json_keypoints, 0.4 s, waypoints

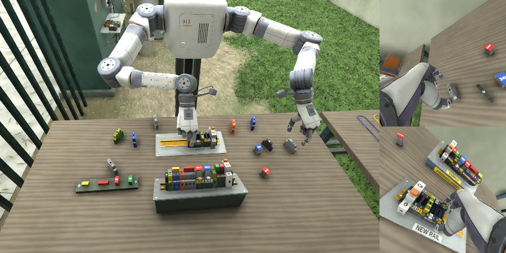R 591 -61 39, -1 0 -100, 100 -1 -1, 34, tips 15 12 124, 15 79 125, 6 45 63, -10 43 56, -22 42 51. L 649 354 91, 0 0 -100, -94 -33 0, 41, tips 15 -9 124, 15 -85 125, 6 -43 75, -10 -40 66, -21 -39 59. Base. Camera 1140 -158 693, -68 11 -72, 10 99 5
{"right": {"points": [592.1, -61.3, 158.9, 564.2, -61.2, 39.0, 618.6, -61.6, 38.7], "thumb": [15.1, 12.4, 124.0], "index": [15.1, 78.8, 125.2], "middle": [6.5, 45.1, 63.0], "ring": [-10.2, 43.1, 56.1], "little": [-22.2, 41.8, 51.2]}, "left": {"points": [648.6, 353.8, 210.6, 620.0, 343.9, 90.6, 677.1, 363.9, 90.6], "thumb": [14.7, -8.5, 124.4], "index": [15.2, -84.6, 125.2], "middle": [6.2, -43.5, 74.5], "ring": [-10.2, -39.9, 66.2], "little": [-21.3, -39.2, 59.4]}, "base": [0.0, 0.0, 0.000]}

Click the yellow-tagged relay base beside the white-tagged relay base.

{"right": {"points": [592.5, -61.3, 140.6, 572.8, -61.3, 20.8, 610.1, -61.7, 20.4], "thumb": [23.1, 71.1, 98.0], "index": [24.0, 22.9, 97.1], "middle": [6.5, 45.0, 62.5], "ring": [-10.2, 43.4, 55.6], "little": [-21.2, 41.0, 51.4]}, "left": {"points": [649.0, 353.9, 210.4, 620.5, 344.0, 90.4, 677.4, 363.9, 90.4], "thumb": [14.8, -9.3, 124.0], "index": [15.2, -84.7, 125.2], "middle": [6.1, -43.8, 74.8], "ring": [-10.3, -39.9, 66.3], "little": [-20.9, -38.6, 59.8]}}
